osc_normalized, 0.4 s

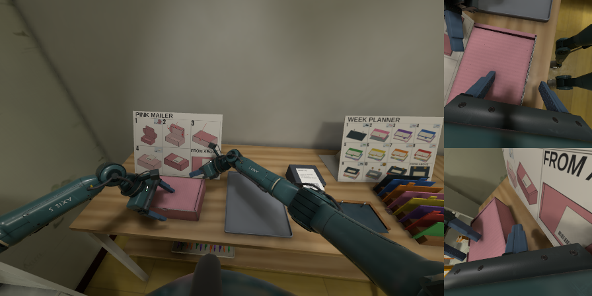R 589 88 63, 14 86 -50, 82 -38 -42, 0. L 443 167 77, 6 -53 -85, -98 14 -15, 92. Base. Head -4 38. Camera 115 -6 570, 79 -6 -61, -7 -100 0

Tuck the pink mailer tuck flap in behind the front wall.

[0.003, -0.020, 0.046, 0.000, 0.000, 0.000, 1.00, 0.001, 0.000, 0.072, -0.006, 0.005, 0.001, -0.66, 0.000, 0.000, 0.000, 0.000, 0.000]
